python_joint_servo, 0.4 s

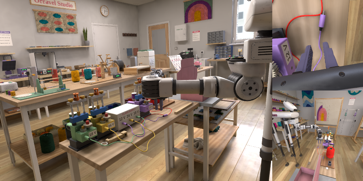R joints -21 91 89 99 -91 -88 17, 696 -261 71, 0 -6 -100, -100 9 -1, 24. Torso joints 543. Camera 288 826 445, 45 -87 -21, -89 -45 -7
arm.servo_j([-0.368, 1.582, 1.553, 1.736, -1.594, -1.531, 0.298])
arm.gripper.move(0.024)
torso.move(0.543)

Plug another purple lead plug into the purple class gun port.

arm.servo_j([-0.276, 1.573, 1.562, 1.718, -1.596, -1.528, 0.539])
torso.move(0.540)
